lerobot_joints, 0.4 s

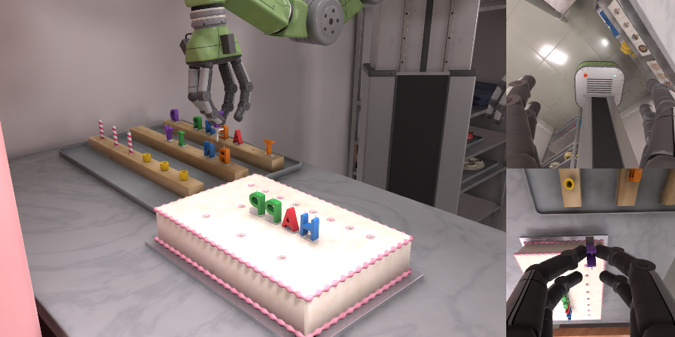R joints 44 -1 54 65 118 163 -66, 426 -471 171, 11 12 -99, -70 72 1, 5, tips 18 -10 147, 18 11 147, -18 19 147, -18 -19 147. L joints -20 -44 86 71 120 148 -130, 378 87 159, 0 0 -100, 0 -100 0, 126, tips 18 74 147, 18 -74 147, -18 -74 147, -18 74 147. Torso joints 814. Base. Camera 1308 -376 414, -93 -5 -36, -4 100 -1
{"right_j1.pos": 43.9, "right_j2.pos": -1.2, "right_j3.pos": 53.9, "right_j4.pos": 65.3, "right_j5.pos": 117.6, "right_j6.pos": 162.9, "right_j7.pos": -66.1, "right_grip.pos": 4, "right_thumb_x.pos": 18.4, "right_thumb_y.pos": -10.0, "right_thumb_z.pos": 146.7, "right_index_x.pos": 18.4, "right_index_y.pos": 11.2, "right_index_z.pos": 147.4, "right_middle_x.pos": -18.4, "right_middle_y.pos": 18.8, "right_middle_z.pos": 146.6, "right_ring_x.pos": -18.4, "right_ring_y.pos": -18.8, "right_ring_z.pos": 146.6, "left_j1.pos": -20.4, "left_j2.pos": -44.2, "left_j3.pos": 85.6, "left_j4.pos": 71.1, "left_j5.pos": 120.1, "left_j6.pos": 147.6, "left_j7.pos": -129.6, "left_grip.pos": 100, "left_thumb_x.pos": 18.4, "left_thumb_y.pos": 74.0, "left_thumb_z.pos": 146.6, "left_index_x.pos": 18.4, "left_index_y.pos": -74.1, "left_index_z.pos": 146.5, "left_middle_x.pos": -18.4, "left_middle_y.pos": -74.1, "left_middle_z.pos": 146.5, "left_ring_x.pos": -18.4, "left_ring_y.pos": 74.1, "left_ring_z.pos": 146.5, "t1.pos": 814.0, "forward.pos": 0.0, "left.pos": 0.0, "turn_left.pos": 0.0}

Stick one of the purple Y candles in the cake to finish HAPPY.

{"right_j1.pos": 33.3, "right_j2.pos": 18.6, "right_j3.pos": 32.6, "right_j4.pos": 66.0, "right_j5.pos": 126.5, "right_j6.pos": 152.9, "right_j7.pos": -47.0, "right_grip.pos": 0, "right_thumb_x.pos": 18.4, "right_thumb_y.pos": -2.7, "right_thumb_z.pos": 143.7, "right_index_x.pos": 18.4, "right_index_y.pos": 0.2, "right_index_z.pos": 143.6, "right_middle_x.pos": -18.4, "right_middle_y.pos": 18.9, "right_middle_z.pos": 146.8, "right_ring_x.pos": -18.4, "right_ring_y.pos": -18.9, "right_ring_z.pos": 146.8, "left_j1.pos": -20.4, "left_j2.pos": -44.3, "left_j3.pos": 85.7, "left_j4.pos": 71.2, "left_j5.pos": 120.0, "left_j6.pos": 147.7, "left_j7.pos": -129.6, "left_grip.pos": 100, "left_thumb_x.pos": 18.4, "left_thumb_y.pos": 74.0, "left_thumb_z.pos": 146.6, "left_index_x.pos": 18.4, "left_index_y.pos": -74.1, "left_index_z.pos": 146.5, "left_middle_x.pos": -18.4, "left_middle_y.pos": -74.1, "left_middle_z.pos": 146.5, "left_ring_x.pos": -18.4, "left_ring_y.pos": 74.1, "left_ring_z.pos": 146.5, "t1.pos": 814.0, "forward.pos": 0.0, "left.pos": 0.0, "turn_left.pos": 0.0}
